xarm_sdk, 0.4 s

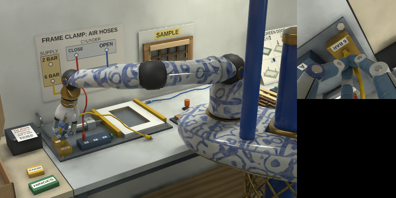R 599 307 888, 28 -1 -96, 96 -1 28, 0, tips 0 -3 146, 9 4 148, -7 5 149. Base. Camera -359 1292 1587, 47 -80 -38, -87 -50 -2
arm.set_servo_cartesian([598.6, 307.1, 887.7, 163.5, 0.3, 89.4])
arm.set_gripper_position(0)
arm.move_thumb(0.0, -3.4, 146.3)
arm.move_index(8.7, 3.6, 148.1)
arm.move_middle(-7.3, 5.4, 148.6)
base.move(0.0, 0.0, 0.0)

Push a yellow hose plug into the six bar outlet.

arm.set_servo_cartesian([597.8, 307.0, 872.4, 164.1, 0.3, 89.4])
arm.move_thumb(0.0, 1.0, 144.1)
arm.move_index(-2.9, -1.5, 142.5)
arm.move_middle(3.0, -1.8, 141.9)
